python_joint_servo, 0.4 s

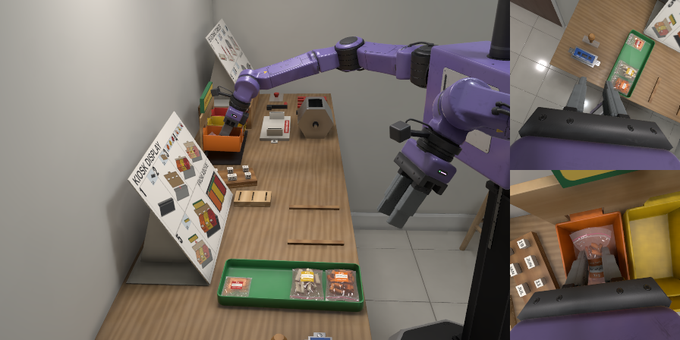R joints 86 74 78 67 74 56 -1, 582 -624 78, 43 -15 -89, -33 -94 0, 28. L joints 148 80 48 131 59 89 19, 469 289 274, 50 -4 -87, -9 -100 0, 32. Torso joints 726. Base. Camera 880 960 725, -22 -87 -43, -96 26 -3
right.servo_j([1.503, 1.298, 1.358, 1.166, 1.284, 0.984, -0.013])
right.gripper.move(0.028)
left.servo_j([2.575, 1.400, 0.846, 2.294, 1.035, 1.549, 0.339])
left.gripper.move(0.032)
torso.move(0.726)
base.move(0.000, 0.000, 0.000)

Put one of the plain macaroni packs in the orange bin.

right.servo_j([1.487, 1.289, 1.354, 1.155, 1.299, 0.960, -0.008])
left.servo_j([2.574, 1.398, 0.846, 2.293, 1.036, 1.548, 0.340])
